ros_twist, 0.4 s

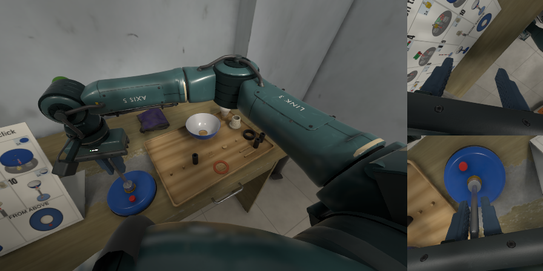R 407 100 145, 1 0 -100, 17 99 0, 18. L 381 360 300, 1 0 -100, -85 -52 -1, 64. Base. Head -22 45. Camera 105 -30 502, 66 -26 -71, -37 -93 0

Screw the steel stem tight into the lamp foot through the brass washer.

right_twist: {linear: {x: 0.001, y: -0.001, z: 0.000}, angular: {x: -0.02, y: 0.01, z: 2.11}}
right_gripper: {position: 0.019}
left_twist: {linear: {x: 0.000, y: 0.000, z: 0.000}, angular: {x: 0.00, y: 0.00, z: 0.00}}
left_gripper: {position: 0.064}
cmd_vel: {linear: {x: 0.000, y: 0.000}, angular: {z: 0.000}}
head: {pan: 0.00, tilt: 0.00}
